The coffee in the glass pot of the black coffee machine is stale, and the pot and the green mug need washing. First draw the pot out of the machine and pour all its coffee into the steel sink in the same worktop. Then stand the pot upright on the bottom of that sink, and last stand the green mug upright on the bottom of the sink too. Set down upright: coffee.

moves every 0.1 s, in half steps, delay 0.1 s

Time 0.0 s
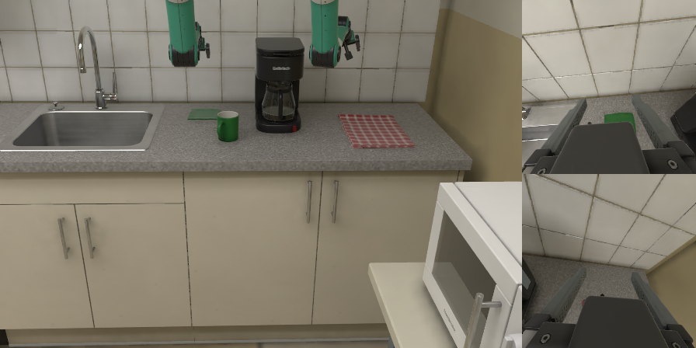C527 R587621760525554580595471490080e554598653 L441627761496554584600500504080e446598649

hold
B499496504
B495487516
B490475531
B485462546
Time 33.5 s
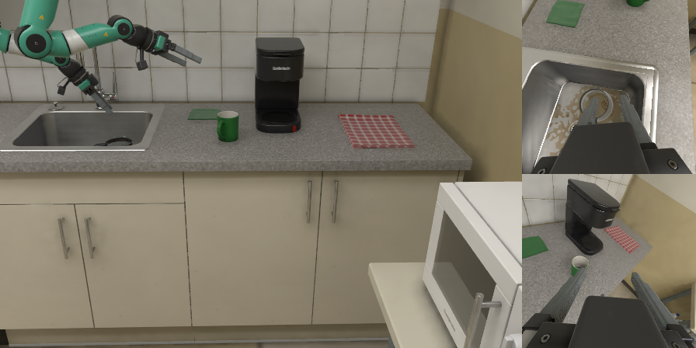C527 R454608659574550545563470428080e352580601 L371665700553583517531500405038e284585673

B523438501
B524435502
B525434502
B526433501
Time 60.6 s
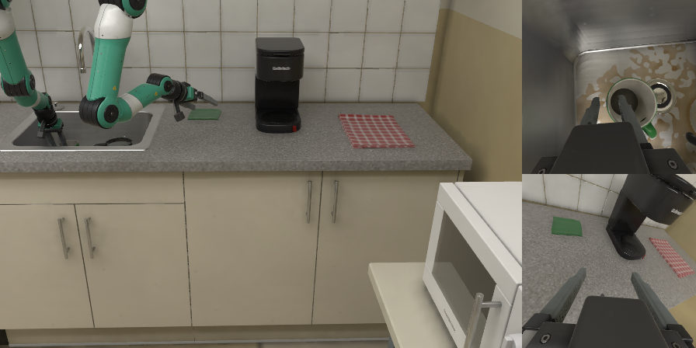C527 R457650680545550574589471466080e397623582 L305713730500590544600499503032e312625653

L501416511515498503500
L504418516525498504500
L507430521534498504500
L510438522540498503500
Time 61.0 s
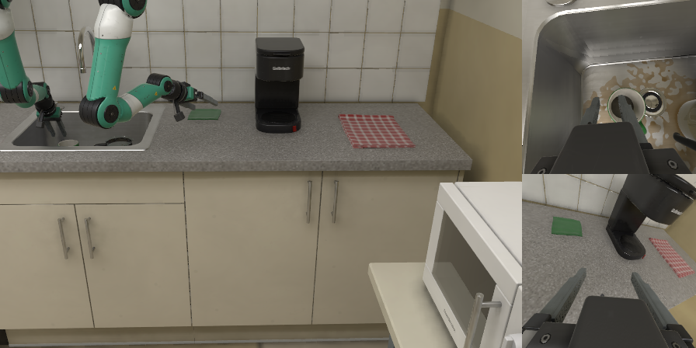C527 R457650680545550574589471466080e397623582 L305699732498585552600500504032e313627644

L509440520543498503500
L511440515542498502540
L508448509535498501540
L506460506526498501540
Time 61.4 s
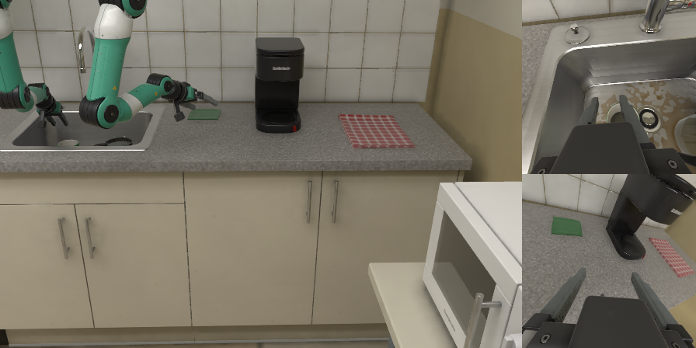C527 R457650680545550574589471466080e397623582 L307689735496570571600500506043e315629634

L504476503516500500529
L503488501507500501500
hold
hold
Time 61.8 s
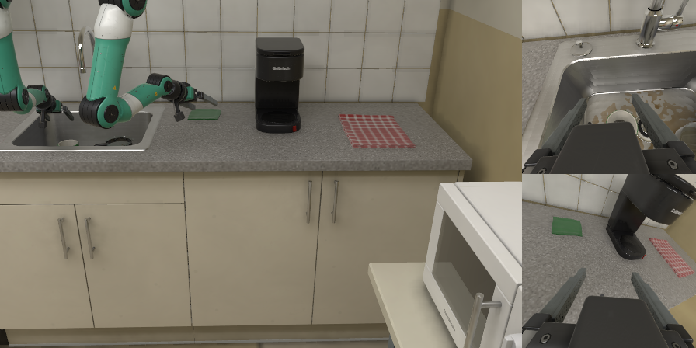C527 R457650680545550574589471466080e397623582 L307685736496564577600500506080e315629630

hold
hold
hold
hold
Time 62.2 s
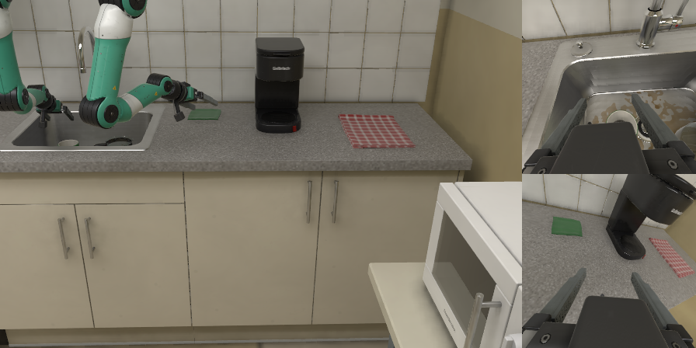C527 R457650680545550574589471466080e397623582 L307685736495564577600500506080e315629629

hold
L500502500
L500504500
hold
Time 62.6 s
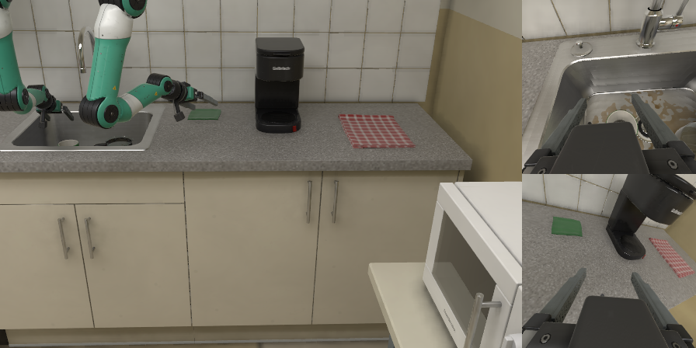C527 R457650680545550574589471466080e397623582 L307685736495564577600500506080e315629629

hold
hold
hold
hold
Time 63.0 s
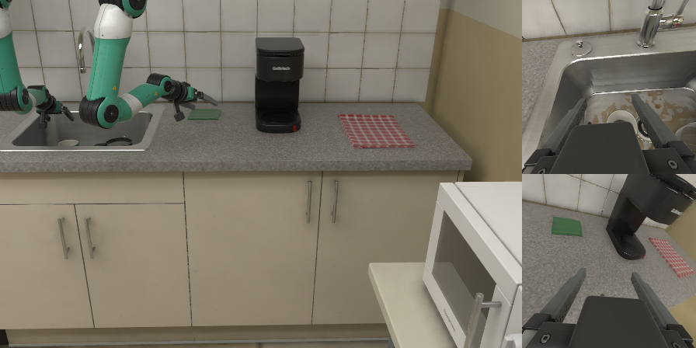C527 R457650680545550574589471466080e397623582 L307686736495564577600500506080e315629630

hold
hold
hold
hold
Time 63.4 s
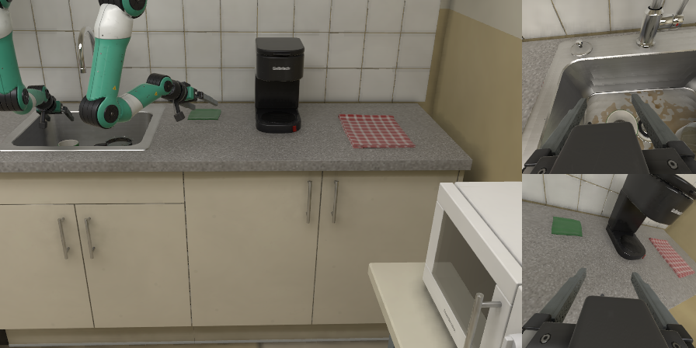C527 R457650680545550574589471466080e397623582 L307686736495564577600500506080e315629630

hold
hold
hold
hold
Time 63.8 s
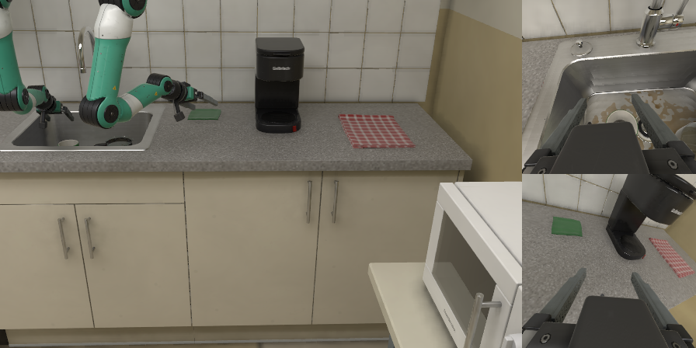C527 R457650680545550574589471466080e397623582 L307686736495564577600500506080e315629630

hold
hold
hold
hold
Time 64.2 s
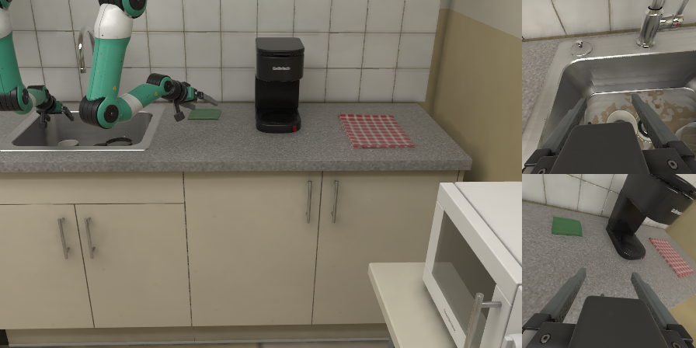C527 R457650680545550574589471466080e397623582 L307686736495564577600500506080e315629630

done
